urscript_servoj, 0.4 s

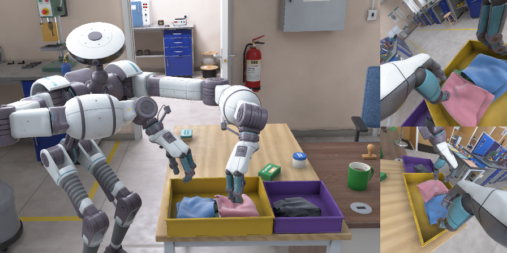R joints 144 49 -102 119 65 -69 86, 741 -105 135, 2 17 -99, 99 -10 0, 38, tips 21 29 153, 30 87 154, 6 88 154. L joints 127 17 -85 59 105 -62 -35, 945 -61 109, 5 2 -100, -31 95 1, 35, tips 21 -30 153, 29 -85 154, 6 -86 154. Torso joints 277. Base. Camera 1523 -931 757, -62 69 -37, 75 66 -3
servoj([2.5109, 0.8516, -1.7881, 2.0834, 1.1291, -1.2111, 1.5050]) # right
rq_move(173) # right
set_thumb([0.021, 0.029, 0.153]) # right
set_index([0.030, 0.087, 0.154]) # right
set_middle([0.006, 0.088, 0.154]) # right
servoj([2.2241, 0.2987, -1.4892, 1.0308, 1.8412, -1.0845, -0.6026]) # left
rq_move(181) # left
set_thumb([0.021, -0.030, 0.153]) # left
set_index([0.029, -0.085, 0.154]) # left
set_middle([0.006, -0.086, 0.154]) # left
set_torso([0.277])
set_base([0.000, 0.000, 0.0000])

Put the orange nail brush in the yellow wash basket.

servoj([2.5121, 0.8514, -1.7874, 2.0834, 1.1303, -1.2119, 1.5046]) # right
set_thumb([0.022, 0.029, 0.153]) # right
set_index([0.029, 0.088, 0.154]) # right
servoj([2.2634, 0.3262, -1.5005, 1.0454, 1.8751, -1.0959, -0.4833]) # left
rq_move(180) # left
set_middle([0.006, -0.085, 0.154]) # left
set_base([0.000, 0.000, 0.0001])
